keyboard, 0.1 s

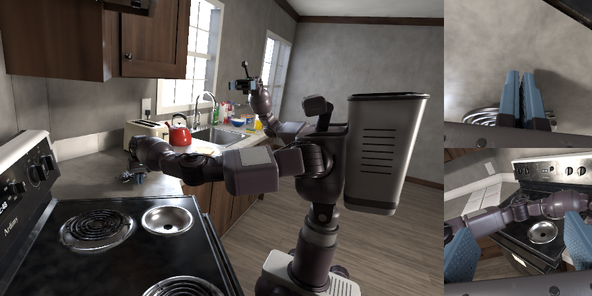R 96 69 1256, -48 7 -88, -87 14 48, 94. L -318 521 1057, -1 100 0, -85 -1 -53, 4. Camera 1475, 3 30 95, 99 -11 0

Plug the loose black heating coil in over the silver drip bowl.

L> a1 r13 w1 x4
